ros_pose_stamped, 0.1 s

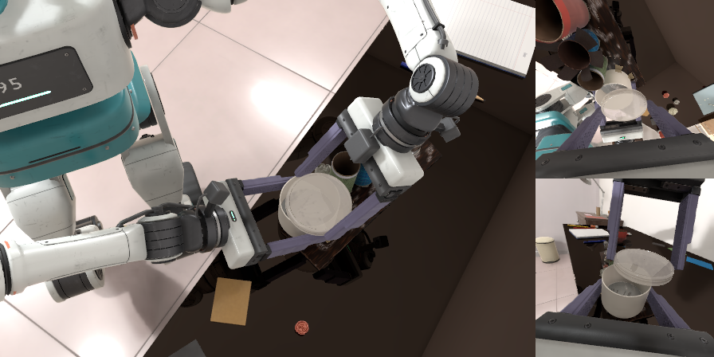R 340 358 29, -2 91 -41, 100 2 0, 95. L 363 361 107, 1 -53 -85, 100 2 0, 100. Camera 634 170 830, -41 16 -90, 35 93 1
right_pose: {position: {x: 0.3396, y: 0.3581, z: 0.0292}, orientation: {x: -0.587, y: -0.598, z: -0.381, w: 0.390}}
right_gripper: {position: 0.0949}
left_pose: {position: {x: 0.3628, y: 0.3606, z: 0.1075}, orientation: {x: 0.672, y: 0.687, z: -0.195, w: 0.197}}
left_gripper: {position: 0.1003}

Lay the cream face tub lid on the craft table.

right_pose: {position: {x: 0.3397, y: 0.3584, z: 0.0283}, orientation: {x: -0.588, y: -0.600, z: -0.378, w: 0.389}}
right_gripper: {position: 0.0883}
left_pose: {position: {x: 0.4034, y: 0.3634, z: 0.1155}, orientation: {x: 0.672, y: 0.687, z: -0.195, w: 0.197}}
left_gripper: {position: 0.0958}
